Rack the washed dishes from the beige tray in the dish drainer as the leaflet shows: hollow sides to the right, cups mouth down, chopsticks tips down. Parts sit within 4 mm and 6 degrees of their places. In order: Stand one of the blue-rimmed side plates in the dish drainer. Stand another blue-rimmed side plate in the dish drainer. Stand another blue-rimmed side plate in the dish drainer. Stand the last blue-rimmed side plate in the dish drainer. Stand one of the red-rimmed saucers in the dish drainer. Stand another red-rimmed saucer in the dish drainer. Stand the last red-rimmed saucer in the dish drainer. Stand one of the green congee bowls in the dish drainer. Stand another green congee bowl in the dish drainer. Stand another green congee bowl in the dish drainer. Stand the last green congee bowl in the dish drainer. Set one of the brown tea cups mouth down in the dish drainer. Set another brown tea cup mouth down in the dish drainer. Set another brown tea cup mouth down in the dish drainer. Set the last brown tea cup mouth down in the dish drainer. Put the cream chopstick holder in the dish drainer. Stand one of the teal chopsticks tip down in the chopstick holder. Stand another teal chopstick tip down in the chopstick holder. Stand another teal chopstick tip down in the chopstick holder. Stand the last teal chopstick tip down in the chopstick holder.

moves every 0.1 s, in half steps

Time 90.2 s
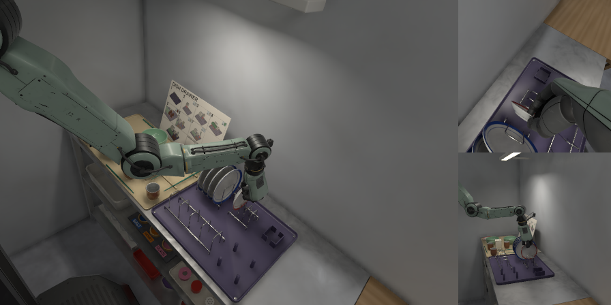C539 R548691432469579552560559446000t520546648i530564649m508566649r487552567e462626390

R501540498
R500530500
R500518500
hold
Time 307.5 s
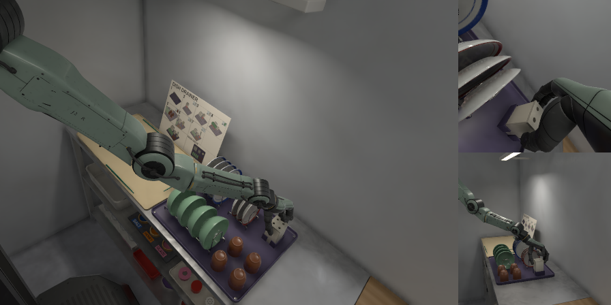C539 R582709408526594477569499573064t520514648i531598650m508598650r486550576e472619383

Rr500498505
hold
R500494500t500498500i500502500m500502500
R500486500
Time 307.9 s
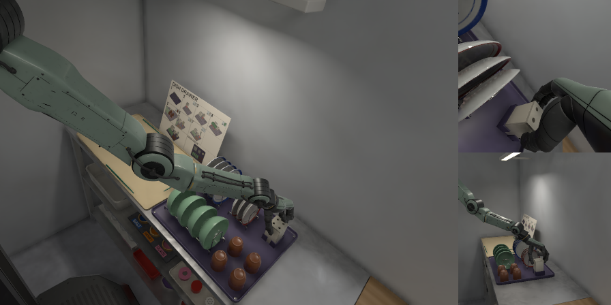C539 R582708408526594477569499573065t520514648i531598650m508599650r486548580e472619383

R501472498
R498456499
R498452499
R500458500
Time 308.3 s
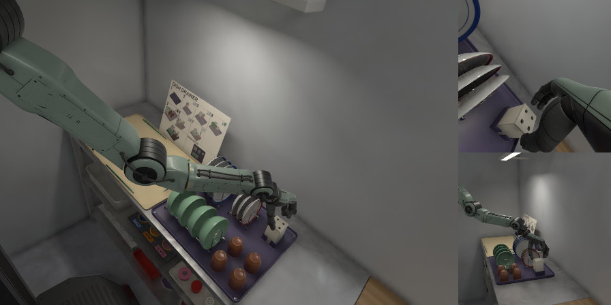C539 R582699408526594477569499573067t520513648i531599650m508599650r486548580e468624382

R500474500
R500490500
hold
hold
hold
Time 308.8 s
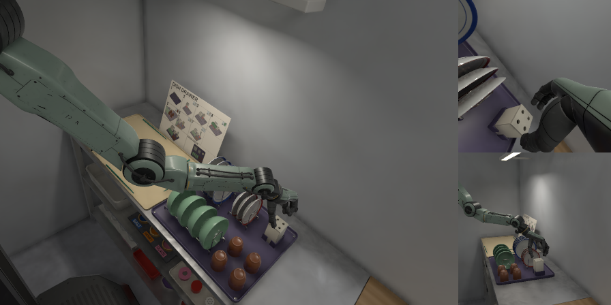C539 R582697408526594477569499573067t520513648i531599650m509599650r486548580e467624382

Ri499501500m500499500
Rt500494501i497508501m499486495
Rt500485501i494517501m498465476
Rt500479500i493521500m499458455
Rt500481498i493517497m500470452
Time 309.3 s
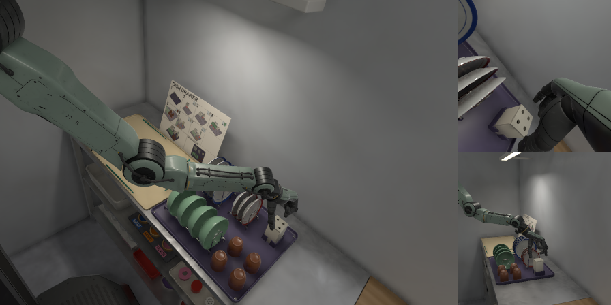C539 R582697408526594477569499573073t520498650i525616651m506564625r486548580e467624382

Ri494509498
hold
Rm501499493
Rm501500495
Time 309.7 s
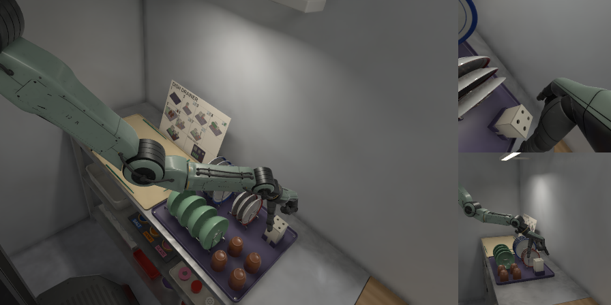C539 R582697408526594477569499573081t520487647i520624649m507552593r486548580e467624382

R500498500
hold
Re499512502
Re497522501
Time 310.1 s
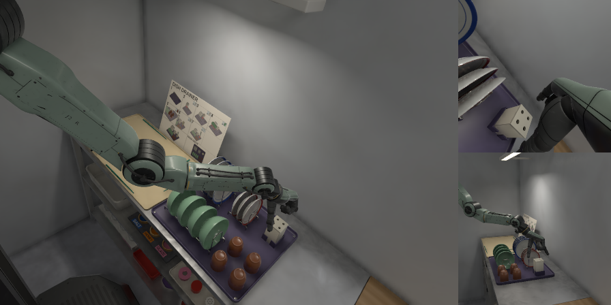C539 R582697408526594477569499573081t520487647i520624649m508552590r486548580e467625382

Re496528500
R502498501e497532501
Re497536501
R500498500e497538501
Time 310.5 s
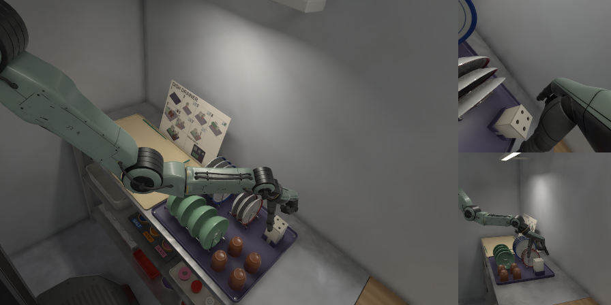C539 R582697408526594477569499573081t520487647i520624649m508552590r486548580e466632382

Re497540501
Re500540500
Re502538501
Re502538501
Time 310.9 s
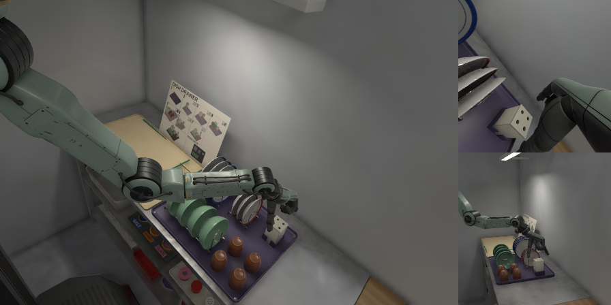C539 R582697408526594477569499573081t520487647i520624649m508552590r486548580e465641382

Re502538501
R500500500e504536502
Re504534502
Re505534503
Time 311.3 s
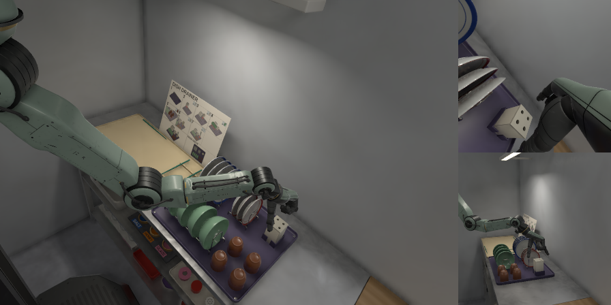C539 R582697408526594477569499573081t520487647i520623649m508552590r486548580e465650382

Re505530503
Re505524503
R500502500e504518502
Re504514502
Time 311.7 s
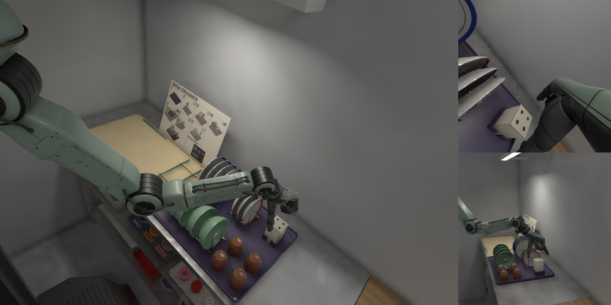C539 R582697408526594477569499573081t520487647i520623649m508552590r486548580e466656382

hold
hold
hold
hold
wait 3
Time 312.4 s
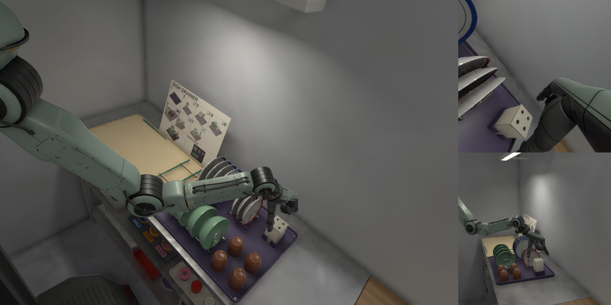C539 R582697408526594477569499573081t520487647i520623649m508552590r486548580e467656382

hold
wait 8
R491482514t500502501i500499500
R484464530500502500500t500507502i500498501
R475452544500504500500t500507501i500496501
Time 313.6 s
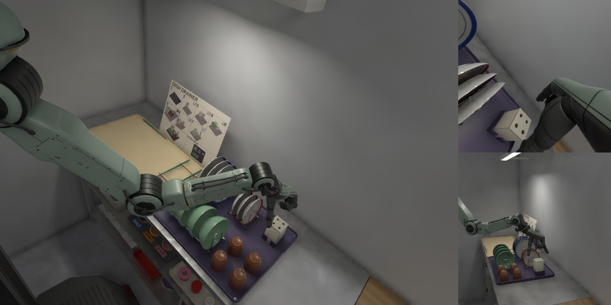C539 R581693411526594477569499572077t519489648i520620650m508552590r486548580e466657383

R469446552499504502500t500506502m500500499
R468444556499506502500t500500499i500499500m499500500
R464444558500508500500t500502500i500498500
R461450559502510501500t500506500i500494500
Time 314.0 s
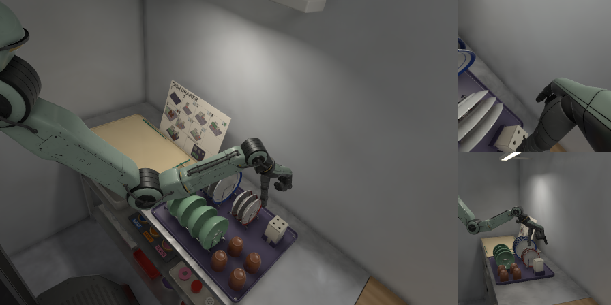C539 R573681423525594476573499569071t520495649i520618650m507552590r486548580e464657390

R459454560502512501500t500509500i500491500
R456456561502514501500t500511500i500490500
R453462562502516501500t500510500i500490500
R452468561502516501500t500508498i500490495
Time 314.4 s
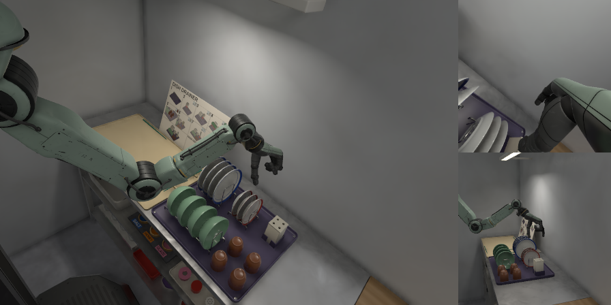C539 R563671436522594475580498561053t520507649i520606650m507552590r486548580e461658398

R448474560502518501500t500509492i500490490
R446482559502520501500t501510486i501491485
R447488557502520501500t502510482i501496491
R452494551502518501500t502508487i501497492
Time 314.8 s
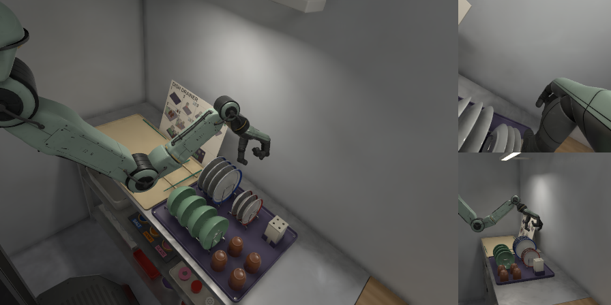C539 R551667449518595474588497548033t521520635i521593636m507552590r486548580e455658406

R456498543502518501500i502495494
R450504545502520501500t500506498i501492495
R443510551502524501500t500507499i501490498
R438518553502526501500t500508500i501489500
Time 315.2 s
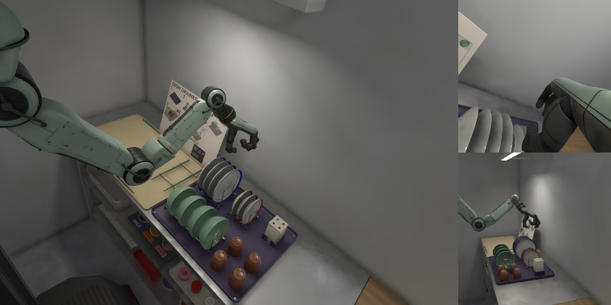C539 R539667460514595473594496533022t522528629i522585630m507552590r486548580e450658413

R436522552504528502500i501493500
R437528550504528502500t500506500i501495500
R437532546504528502500t500498500i500499499
R438538544502530501500t500498499i500495498m501500498r500500498
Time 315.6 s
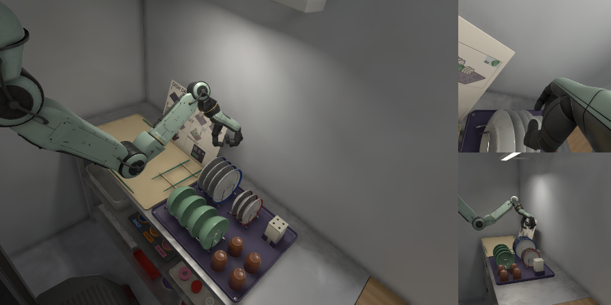C539 R525674471507596474599496511011t522534629i524577630m507552590r486548580e442658420

R439542542502530501500t500498500i500498500m501500500r501500500
R440546538504528502500t500503500
R442548535504530500500t500504500r500500501
R443552533504530500500t500505500
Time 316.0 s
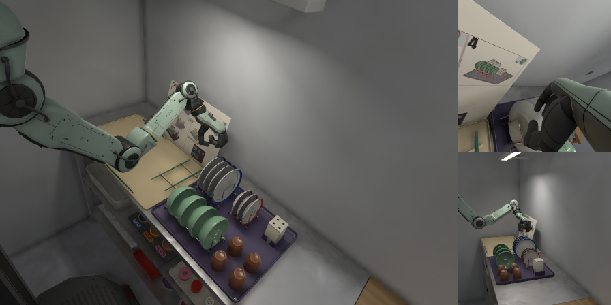C539 R511684479501597475599496488010t522534629i524575630m508552589r487548580e436658425

R442554530504528502500t500502499i500497499
R443556528504528502500t501504498i501494498m500500497r500500497
R445558528504530502500t500501500i500500501m499500500r500500501
R447562524504530502500i500502501r500500501
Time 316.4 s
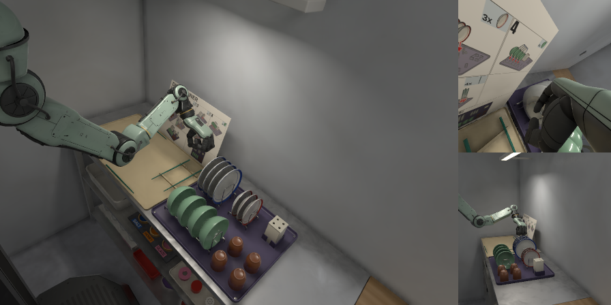C539 R498697486496598478594497465004t523538627i524572629m508552588r487548578e432656430

R447562524504528500500
R448564522504528500500
R449568520505530503500
R448570518505530503500
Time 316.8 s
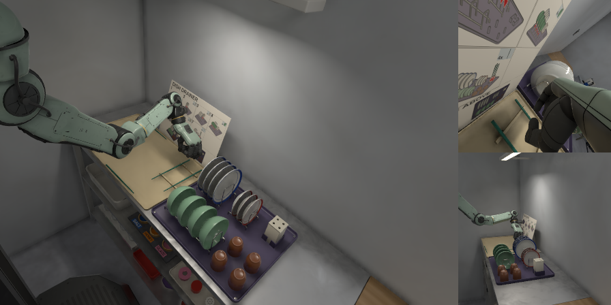C539 R486712491491598483583498445006t522538628i524575631m507552589r487548580e429653435

R450568517504528500500
R463554514504522502500
R476534509504514502500
R489514504
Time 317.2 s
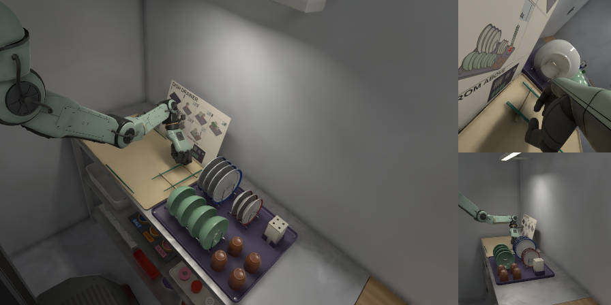C539 R477724494488598487573499431006t522538628i524575631m507552589r487548580e429648441

hold
R500498500
hold
R500504500
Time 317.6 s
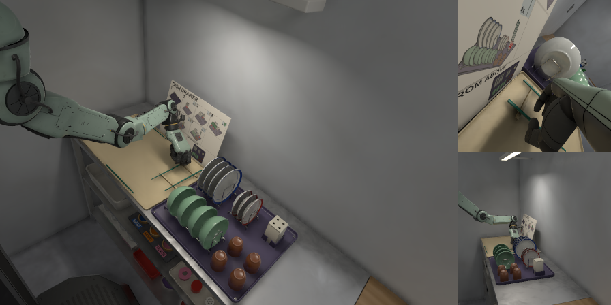C539 R477724494488598487572500431006t522538628i524575631m507552589r487548580e429648441

R500514500
R500524500
R502524501
R502516501500498500500
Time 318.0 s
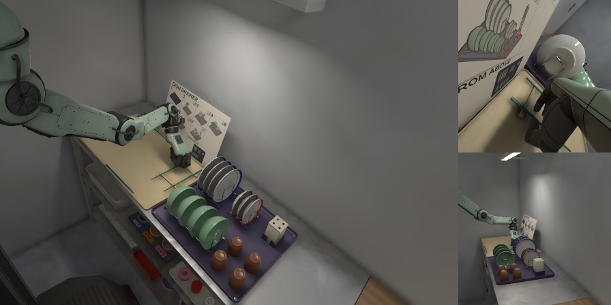C539 R477729494488598487573500431006t522538628i524575631m507552589r487548580e429646443

R500512500
R498512499
R500506500
hold
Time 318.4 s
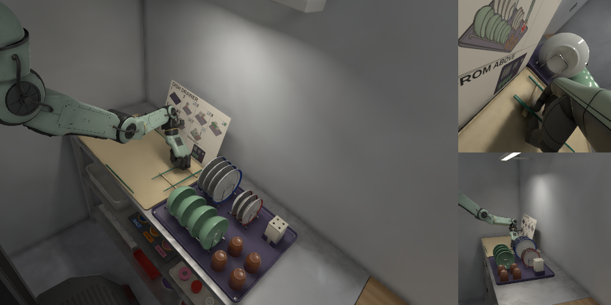C539 R477731494488598487573500432006t522538628i524575631m507552589r487548580e429645444

hold
Rt500502500i500498500
Rt500505500i500495500
hold
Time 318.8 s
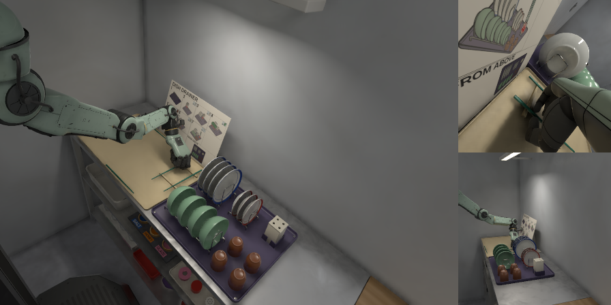C539 R477731494488598487573500432002t522541628i524572631m507552589r487548580e429645444

Ri500495500
Rt500502500i501495500
Rt500502500i501495500
Rt500503500i501495500
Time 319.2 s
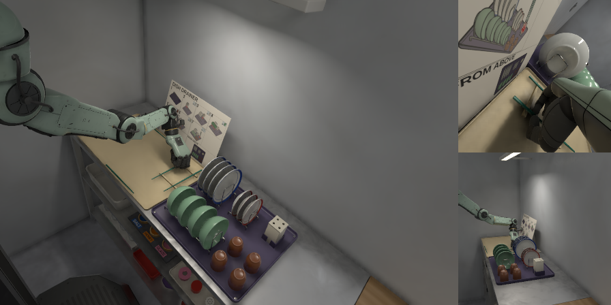C539 R477731494488598487573500432000t522543629i525566631m507552589r487548580e429645444

Rt500504500i500495499
Rt500500499i500499499
Rt500501499i500498498m501500497r500500497
Rm501500496r500500496
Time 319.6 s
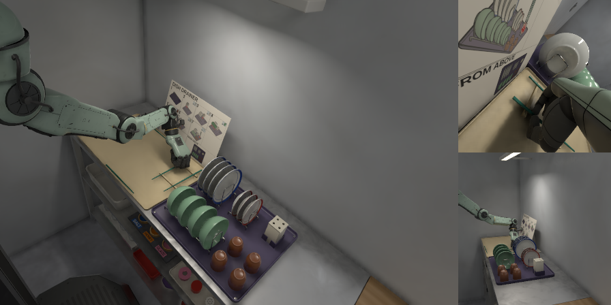C539 R477731494488598487573500432000t522544628i525565630m508552588r487548578e429645444

Rt501503499i501497499
Rm500500496r500500496
Rm500500496
Rt500503499r500501497
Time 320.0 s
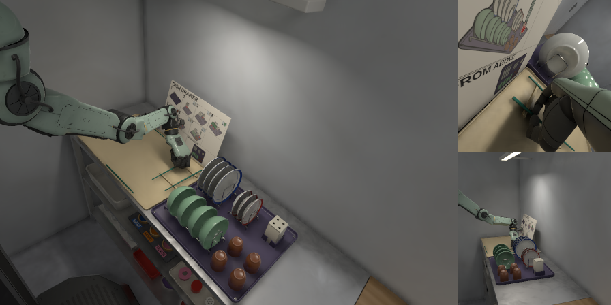C539 R477731494488598487573500432000t523544628i526564631m508552582r487548574e429645444

R500498500m500501497r500501498
R500490500r500501498
R500480500
R501462498
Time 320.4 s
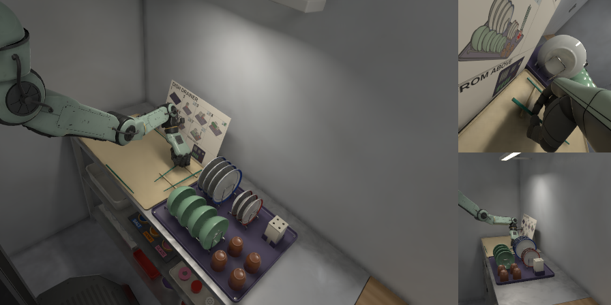C539 R477727494488598487573500432000t522545628i526564631m508553580r487550572e429646443

R499444497
R501434498
R501434498503500499500
R507448494511498496500
